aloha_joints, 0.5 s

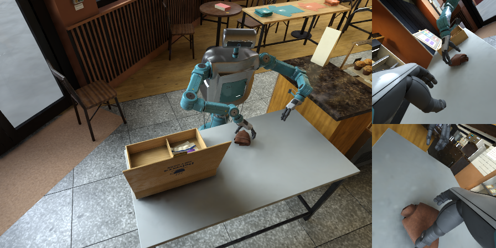R joints 99 41 -104 114 61 -44 34, 496 -74 53, 0 0 -100, 63 78 0, 96, tips 15 -11 124, 21 104 125, 4 105 126. L joints 52 62 -37 112 98 -53 -31, 507 208 132, 14 -27 -95, -45 84 -31, 45, tips 15 -17 124, 21 -77 125, 4 -77 125. Torso joints 218. Base. Camera 1339 -750 1162, -68 21 -70, 31 95 -2
[0.908, 1.089, -0.653, 1.950, 1.708, -0.932, -0.533, 0.47, 0.015, -0.017, 0.124, 0.021, -0.077, 0.125, 0.004, -0.077, 0.125, 1.725, 0.711, -1.807, 1.983, 1.070, -0.764, 0.587, 1.00, 0.015, -0.011, 0.124, 0.021, 0.104, 0.125, 0.004, 0.105, 0.126, 0.218, 0.000, 0.000, 0.000]

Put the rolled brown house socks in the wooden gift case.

[0.906, 1.088, -0.654, 1.948, 1.708, -0.931, -0.535, 0.47, 0.015, -0.017, 0.124, 0.021, -0.077, 0.125, 0.004, -0.077, 0.125, 1.668, 0.698, -1.825, 1.950, 1.001, -0.729, 0.604, 1.00, 0.015, -0.011, 0.124, 0.021, 0.104, 0.125, 0.004, 0.105, 0.126, 0.219, 0.000, 0.000, 0.000]
